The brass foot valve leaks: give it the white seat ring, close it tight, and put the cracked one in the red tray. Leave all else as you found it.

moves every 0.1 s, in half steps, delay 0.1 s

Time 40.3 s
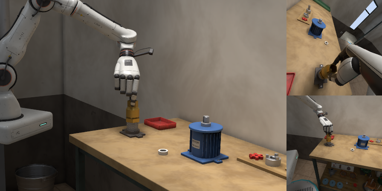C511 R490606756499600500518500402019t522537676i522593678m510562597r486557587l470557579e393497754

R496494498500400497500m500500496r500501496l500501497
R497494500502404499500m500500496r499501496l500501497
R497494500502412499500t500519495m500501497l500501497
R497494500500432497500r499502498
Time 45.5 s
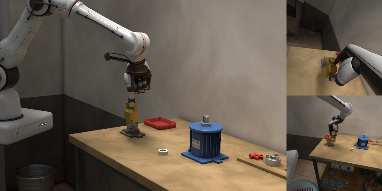C511 R491605735500600500503500600020t521537676i521593678m509564589r486560579l469560572e402502726

R495572462
R497560478
R497546490
R498526497
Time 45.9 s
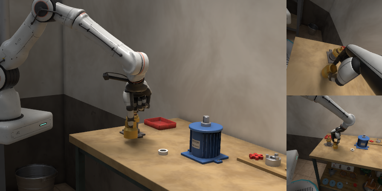C511 R491622727500600500504500600020t521537676i521593678m509564589r486560579l469560572e409508721

R497512500
hold
R497498500
hold
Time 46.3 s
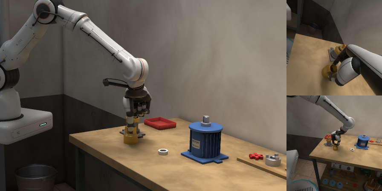C511 R491626726500600500504500600020t521537676i521593678m509564589r486560579l469560572e410509721

hold
Rt500512497i502488497
Rt500502500i500498500
Rt500499500i500501500
R497494500t500499500i500501500
R497482500t500499500i500502500
R498464501500502500500t500498500i500502500
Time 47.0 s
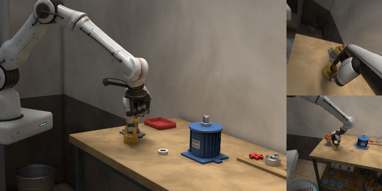C511 R491625726500600500504500600024t521535677i521595678m509564589r486560579l469560572e410509721

R498442504500510500500t500493500i500508500m500498504r500499502l501498503
R498428511500518500500t500494500i500508500m500498508r500499505l500498505
R498420528500524500500t500497500m500501510r500496507l501497508
R498424546500528500500t500505500i500495500m500500512r500498512l501497510
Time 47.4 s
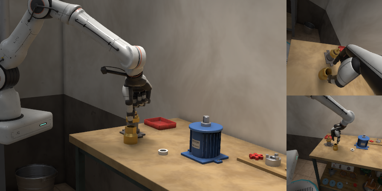C511 R491615727500600500511500599032t521529677i521602678m509562593r486559582l469558575e404504723

R497442566500528500500t500512500i500488500
R498460580500528500500t500513500i500488500m500499505
R498480587502528499500t501506499i501495499m500500501r500501500l500501500
R497490586502528499500t500499500i500497500m500500501r499500500
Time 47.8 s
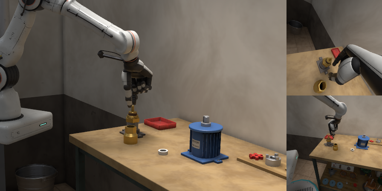C511 R491602743499600499534501594015t521541677i522592678m509562605r486557594l470555585e393497730

R496504571502526499500t500498500i499499500r500500501
R499516550502524496500t500506499i500492498m500500498r500500499l501500499
R499528526502514496500t500501500i500499500m500501500r501500500l501500500
R497530510t500502500i500497500r500500499
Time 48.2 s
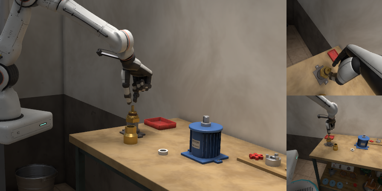C511 R491604757499600499551501586011t521543676i522587677m509562604r486557593l470556584e387493735

R497520500t501508498i501492498m500500498r500500497l500500498
Rt500501500i500499500m500500501r500500501l500500501
Ri499505501
hold
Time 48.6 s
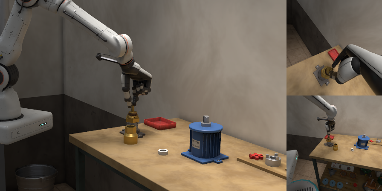C511 R491607757500600500551500586007t522546675i522585677m509562605r486557593l470556584e388494735

R497500500500502500500t500498501
hold
R497498500
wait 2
R499504498
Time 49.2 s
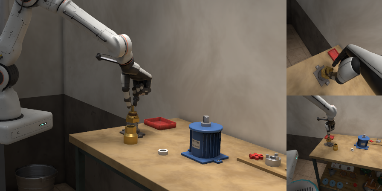C511 R491607757500600500552500585012t521542677i522589678m509562606r486557594l470556585e388494735

R500510497t500504500i500497500
R500512497t500506500i501495500
R499510498i501495500
Rt500505500i501495500
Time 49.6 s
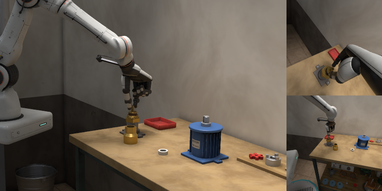C511 R491609757500600500552500585009t522545677i522588678m509562606r486557594l470556585e389494735

Rt500505500i500495500
Rt500505500i500495500
Rt500505500i500499500
Rt500503498i501496498m500499499r500500499l500500499
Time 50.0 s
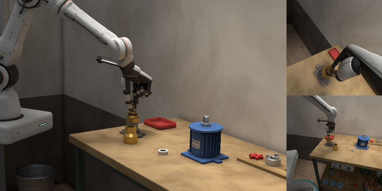C511 R491610757500600500552500585000t522551677i523582679m509562606r486557594l470556585e389494735

Rt500507497i501491497m500499495r500500496l500500497
Rt501510496i502487496l501500496
Rt501511497i502489497m500500495r500500496l501501496
Rm500500495r499500496l501501496
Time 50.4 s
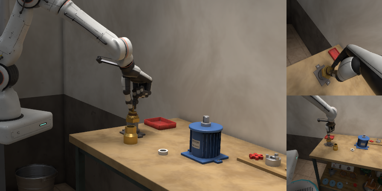C511 R491610757500600500552500585000t521552676i523580678m509562602r486557591l470556582e389494735

Rr499500496l501501497
R497496500m500500496r500501496l500501497
R497488500m500500496r500501496l500501497
R499478498
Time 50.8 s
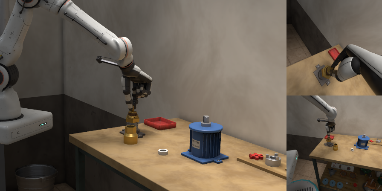C511 R491610757500600500552500585000t521552676i523580678m509562597r486557586l470557577e389494735

R504466495m500500496r500501496l500501497
R513462491
R532472482m500501497r500501497l500501497
R549492472m500502498r499502498
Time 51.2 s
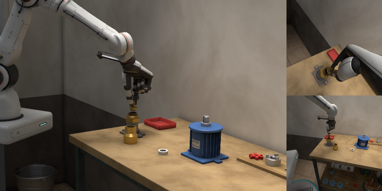C511 R493604756500600500552500585000t521552676i523580678m509562592r486558581l469559574e388494735

R565516464
R570534460
R565554464
R552566470
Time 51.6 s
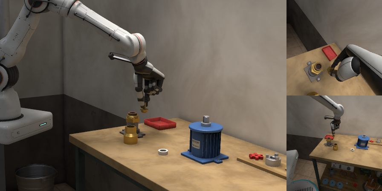C511 R506607749499600500552501586000t521552676i523580678m509564590r486560579l469559572e400500732

R537578479
R521578488
R510568493
R502550496
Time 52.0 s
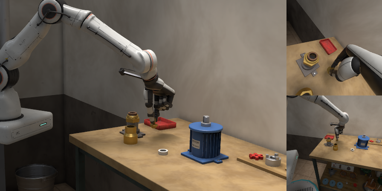C511 R515623745498600500552501586000t521552676i523580678m509564590r486560579l469559572e413510729

R499530498
R497518500
hold
R496500501
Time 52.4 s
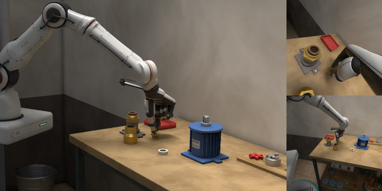C511 R516631744499600500552500585000t521552676i523580678m509564590r486560579l469559572e416513728

hold
hold
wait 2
Rt501505498i501495498
R497496500t501500500i500499500
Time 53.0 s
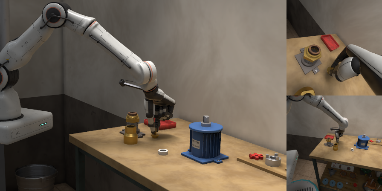C511 R516632744500600500552500585000t521552676i523580678m509564590r486560579l469559572e416513728

Rt500499500i500501500
R497492500t500499500i500502500
R497478500t500498500i500502500
R496458501t500498500i500503500
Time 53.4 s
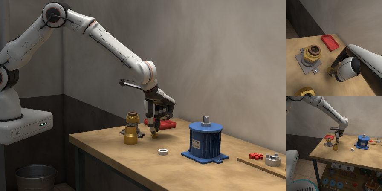C511 R516632745500600500552500585002t522550677i523581679m509564590r486560579l469559572e416513728

R480442509t500492500i499508500m500498504r500500504l501498505
R459434519t500487500i498513500m500499505r500498505
R436438531t500484500i498517500m499499511r500498510l501497508
R422448538l500499505
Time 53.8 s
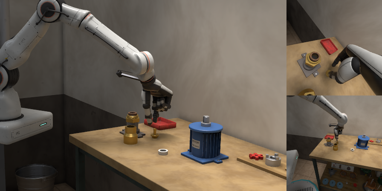C511 R512621747500600500552500585014t521542677i522590678m509563593r486559583l469558576e409506730

R420462539m500501505r500499506l500500504
R429472535m500500503r500500503l501500502
R445490527m500500503r500500503l501500502
R461504518t500505500i500496500m500499504r500500502l501499503
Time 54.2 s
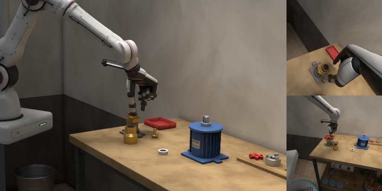C511 R498612754501600500552500585030t521531677i521602678m509563602r486557591l469556581e393496734

R481520508i500494500
R494528502t500505500i500493500m500500501
R497522500t500504500i500493500
Rt500504500i500493499
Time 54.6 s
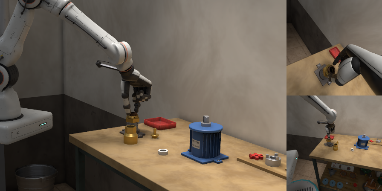C511 R491616757500600500552500585023t521536677i522597679m509561606r486557594l470555585e392495735

Rt500504500i500498499
Rt500502500i500495499
Rt501506498i501491498m500500497r500500497l500501498
Rt500507498i501490498m500499495r500500496l501500496
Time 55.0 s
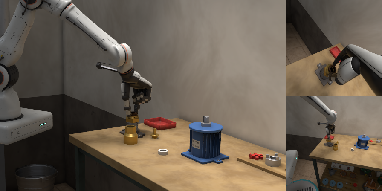C511 R491616757500600500552500585019t521538677i522594678m509562605r486557594l470555585e392496735

Rt500509498i501489498r500500496l501501496
Rt500510498i501489498m500500495r500500496l501501496
Rt501511498i501488497m500500495r500500496l501501496
Rm500500496r500501496
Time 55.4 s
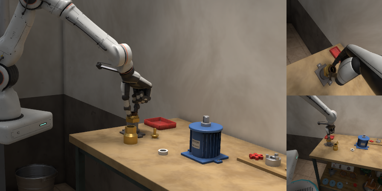C511 R491616757500600500552500585017t521538676i521592678m509561601r486557589l470556580e392496735

Ri502488497m500500496r500501496l500501497
R498496497m500500496r500501496l500501497
R498492497m500500496r500501496l500501497
R499486498m500501496l500501497
